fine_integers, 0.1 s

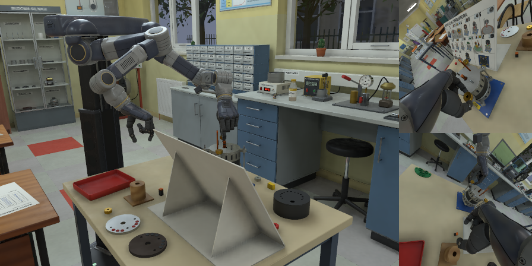R 402 -268 1022, 0 0 -100, 71 71 0, 23, tips 15 20 124, 15 73 125, 6 44 74, -10 40 66, -21 39 60. L 599 -27 992, 0 -2 -100, -61 79 -2, 9, tips 15 -31 124, 16 -64 125, 6 -45 63, -10 -42 56, -22 -42 51. Base. Camera 1171 -1107 1360, -51 81 -28, 85 53 -3
40231,-26822,102236,-12022,-29003,30,2317,1512,2016,12430,1487,7291,12534,648,4375,7446,-1006,4021,6574,-2147,3883,5967,59852,-2675,99202,10047,-29712,340,861,1498,-3089,12373,1571,-6418,12480,648,-4482,6295,-999,-4222,5621,-2190,-4168,5084,0,0,0

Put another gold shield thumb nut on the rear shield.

40240,-26815,102233,-12021,-29002,24,2276,1516,2013,12429,1489,7246,12544,644,4379,7417,-1009,4023,6579,-2121,3884,5975,59842,-2670,98726,10049,-29718,340,0,1619,-4079,12132,1641,-5505,12247,648,-4484,6287,-1045,-4168,5685,-2155,-4170,5071,-11,-9,-2
